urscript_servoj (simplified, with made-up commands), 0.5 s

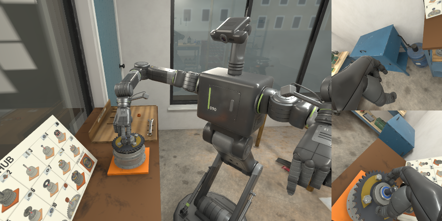R joints 109 74 -109 116 101 -49 -12, 419 -260 145, -1 0 -100, 65 76 0, 68, tips 15 5 124, 24 88 125, 6 88 125, -10 40 66, -22 39 60. L joints 75 85 -37 125 87 -92 39, 359 359 301, 0 -1 -100, -100 1 0, 33, tips 15 -14 124, 15 -80 125, 6 -43 74, -10 -40 66, -21 -39 60. Torso joints 316. Base. Camera 774 378 617, -62 -66 -43, -73 68 0
right: servoj([1.9018, 1.2899, -1.9108, 2.0209, 1.7548, -0.8614, -0.2041])
right: rq_move(74)
right: set_thumb([0.015, 0.005, 0.124])
right: set_index([0.024, 0.088, 0.125])
right: set_middle([0.006, 0.088, 0.125])
right: set_ring([-0.010, 0.040, 0.066])
right: set_little([-0.022, 0.039, 0.060])
left: servoj([1.3026, 1.4795, -0.6424, 2.1903, 1.5126, -1.5991, 0.6720])
left: rq_move(168)
left: set_thumb([0.015, -0.014, 0.124])
left: set_index([0.015, -0.080, 0.125])
left: set_middle([0.006, -0.043, 0.074])
left: set_ring([-0.010, -0.040, 0.066])
left: set_little([-0.021, -0.039, 0.060])
set_torso([0.316])
set_base([0.000, 0.000, 0.0000])

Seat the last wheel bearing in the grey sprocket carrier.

right: servoj([1.8896, 1.2903, -1.9151, 2.0224, 1.7446, -0.8476, -0.2042])
right: rq_move(105)
right: set_thumb([0.015, 0.012, 0.124])
right: set_index([0.024, 0.083, 0.125])
right: set_middle([0.006, 0.083, 0.125])
left: set_thumb([0.014, -0.013, 0.124])
left: set_middle([0.007, -0.043, 0.074])
set_base([0.000, 0.000, 0.0002])
